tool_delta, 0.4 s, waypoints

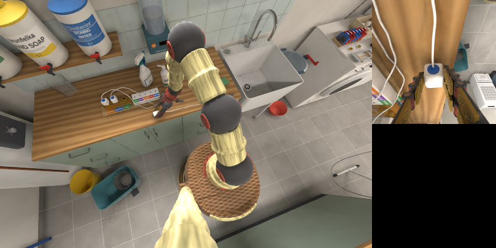R -204 929 441, -51 84 -17, 35 2 -94, 37. Camera 977, 0 93 36, 100 0 0

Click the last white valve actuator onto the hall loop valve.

R433474442492531453463
